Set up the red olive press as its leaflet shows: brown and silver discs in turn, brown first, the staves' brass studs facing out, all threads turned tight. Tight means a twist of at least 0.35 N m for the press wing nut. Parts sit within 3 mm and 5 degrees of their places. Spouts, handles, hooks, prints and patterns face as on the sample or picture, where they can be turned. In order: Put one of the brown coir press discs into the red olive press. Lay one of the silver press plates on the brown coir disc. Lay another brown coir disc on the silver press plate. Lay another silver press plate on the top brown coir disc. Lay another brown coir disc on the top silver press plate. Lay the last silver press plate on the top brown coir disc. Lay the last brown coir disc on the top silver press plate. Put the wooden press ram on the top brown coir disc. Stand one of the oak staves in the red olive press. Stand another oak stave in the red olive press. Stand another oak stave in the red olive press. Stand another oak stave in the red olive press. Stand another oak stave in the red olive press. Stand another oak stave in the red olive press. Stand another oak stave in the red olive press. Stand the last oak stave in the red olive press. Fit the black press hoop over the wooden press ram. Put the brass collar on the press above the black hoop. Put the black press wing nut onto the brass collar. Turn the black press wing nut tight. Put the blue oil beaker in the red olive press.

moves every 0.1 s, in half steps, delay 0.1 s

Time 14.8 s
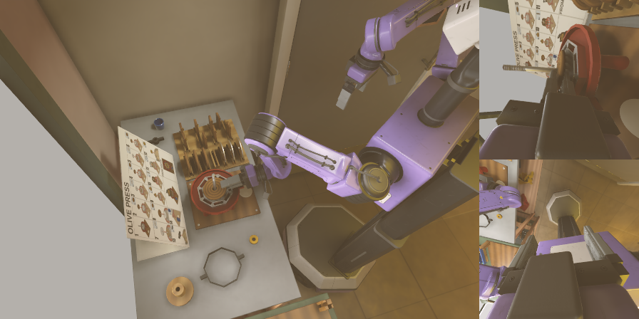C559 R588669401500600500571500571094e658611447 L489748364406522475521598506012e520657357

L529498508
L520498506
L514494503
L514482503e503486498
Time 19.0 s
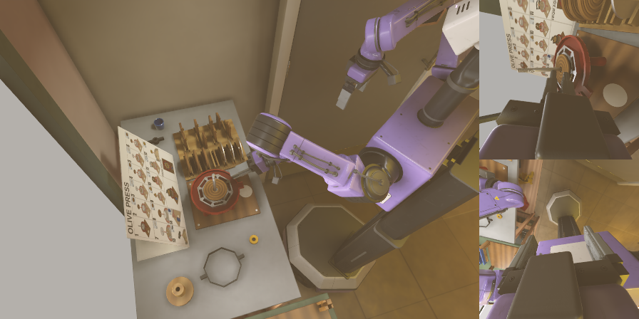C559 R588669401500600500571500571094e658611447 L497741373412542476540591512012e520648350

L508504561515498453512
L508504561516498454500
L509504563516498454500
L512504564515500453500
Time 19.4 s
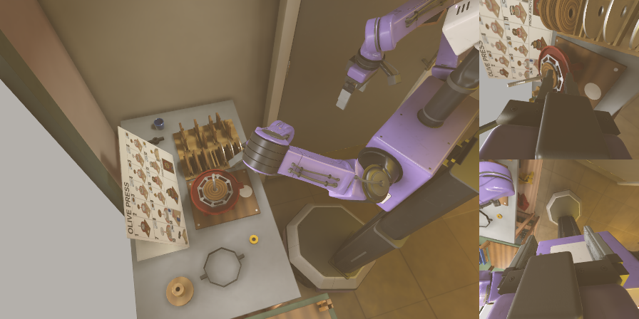C559 R588669401500600500571500571094e658611447 L499742384427566479563576519024e518649338

L512504564515500453500e491520470
L512504564515500453500e489524476
L511504562515498453500e490524485
L513504562515498453500e493522493
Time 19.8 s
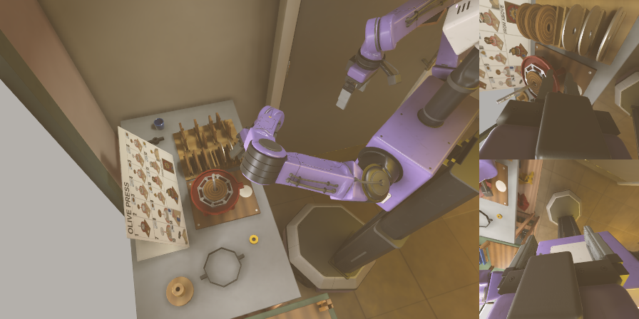C559 R588669401500600500571500571094e658611447 L501743394448584485580554525024e517651333

L513502562515498453500e493524500
L515502564515498453500
L513502562515498453500
L513504562516498454500
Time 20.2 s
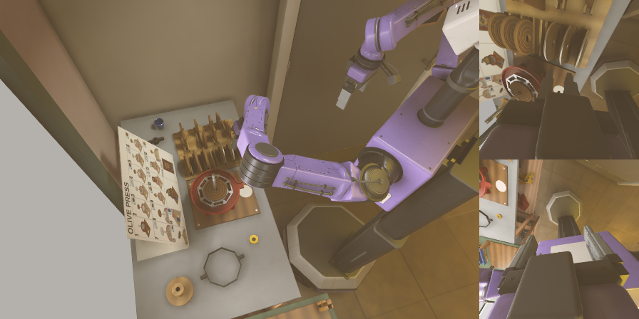C559 R588669401500600500571500571094e658611447 L503743405474596492591528530024e515655333

L514506560514500455500
L511514547512500466500
L508518531508500479500
L504516514
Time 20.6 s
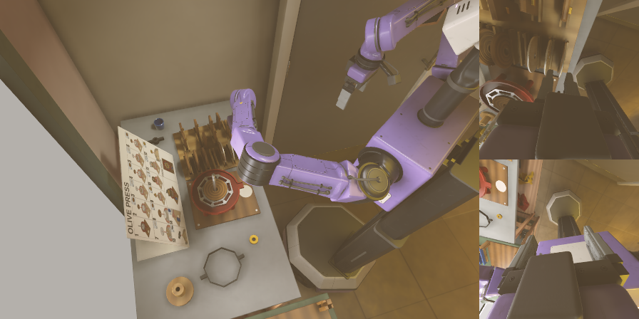C559 R588669401500600500571500571094e658611447 L505744414497600499595503531024e514659336

L502508506502500496500
hold
hold
hold
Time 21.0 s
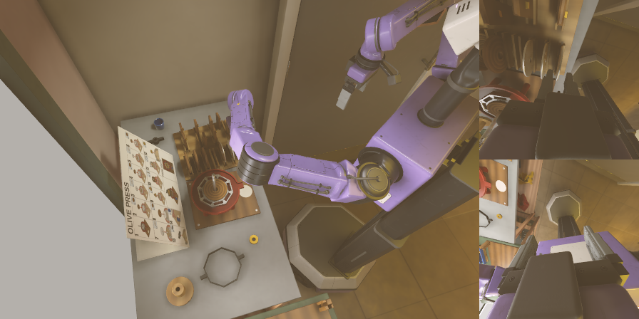C559 R588669401500600500571500571094e658611447 L505746416500600500595500531024e514661338

L502518499
L502534499
L501548497e496524509
L499546498e496526509
L500532500e497520507
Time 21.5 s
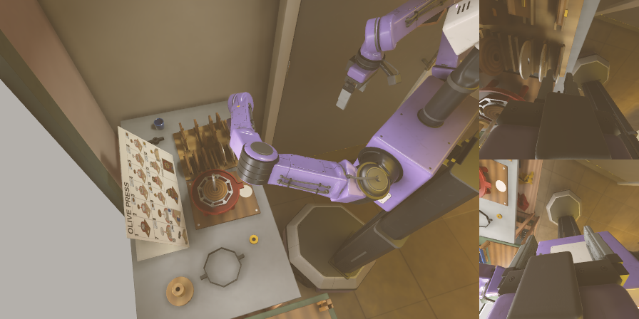C559 R588669401500600500571500571094e658611447 L505750415500600500595500531024e514663338

L500516500
hold
L502500499500500500476
hold
